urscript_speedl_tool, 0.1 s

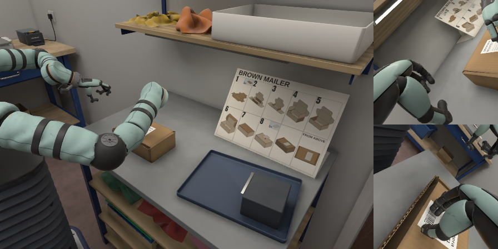R -191 531 805, 0 100 -4, -75 3 66, 26, tips 12 20 104, 18 59 105, 4 59 105. L -353 454 951, 31 94 14, -85 34 -39, 22, tips 13 -15 91, 13 -63 91, 5 -37 62. Base. Camera 1415, 0 52 85, 100 1 0

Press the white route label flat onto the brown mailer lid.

speedl(in_tool([-0.004, -0.005, 0.043, 0.00, 0.00, 0.00]), a=5) # right
rq_move(172) # right
set_thumb([0.000, 0.000, 0.000]) # right
set_index([0.000, 0.000, 0.000]) # right
set_middle([0.000, 0.000, 0.000]) # right
speedl(in_tool([0.000, 0.000, 0.000, 0.00, 0.00, 0.00]), a=5) # left
rq_move(182) # left
set_thumb([0.000, 0.000, 0.000]) # left
set_index([0.000, 0.000, 0.000]) # left
set_middle([0.000, 0.000, 0.000]) # left
set_base([0.000, 0.000, 0.00])
